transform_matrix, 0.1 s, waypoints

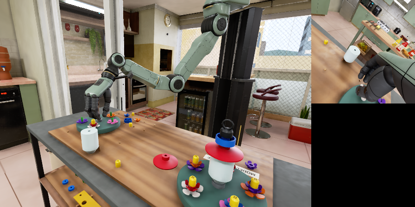R 734 131 109, 1 0 -100, 78 63 1, 20, tips 20 37 149, 31 76 150, 8 76 150, -13 48 79. Base. Camera 725 826 345, -33 -91 -26, -94 33 3
matrix: -0.629 0.777 0.008 0.734 0.777 0.629 -0.001 0.131 -0.006 0.006 -1.000 0.109; gripper: 0.020; thumb: 0.020 0.037 0.149; index: 0.031 0.076 0.150; middle: 0.008 0.076 0.150; ring: -0.013 0.048 0.079
base: 0.000 0.000 0.000

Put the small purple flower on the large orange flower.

matrix: -0.604 0.797 0.002 0.694 0.797 0.604 -0.002 0.164 -0.003 0.001 -1.000 0.107; gripper: 0.035; thumb: 0.020 0.028 0.149; index: 0.031 0.085 0.150; middle: 0.008 0.084 0.150
